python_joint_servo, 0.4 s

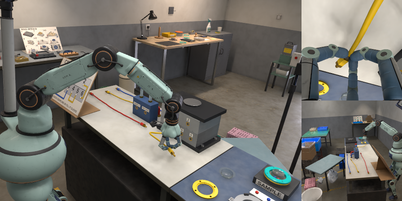R joints 47 49 73 13 54 -54, 428 -436 916, 7 7 -100, 100 -1 7, 4, tips 0 -16 133, 4 4 132, -6 7 131. Torso joints 298. Base. Camera -357 -1106 1612, 63 66 -40, 74 -67 7
arm.servo_j([0.820, 0.850, 1.280, 0.222, 0.948, -0.944])
arm.gripper.move(0.004)
arm.move_thumb(0.000, -0.016, 0.133)
arm.move_index(0.004, 0.004, 0.132)
arm.move_middle(-0.006, 0.007, 0.131)
torso.move(0.298)
base.move(0.000, 0.000, 0.000)

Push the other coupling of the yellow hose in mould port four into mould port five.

arm.servo_j([0.745, 0.866, 1.240, 0.145, 0.940, -1.308])
arm.gripper.move(0.015)
arm.move_thumb(0.000, 0.006, 0.116)
arm.move_index(-0.020, -0.012, 0.105)
arm.move_middle(0.015, -0.009, 0.107)
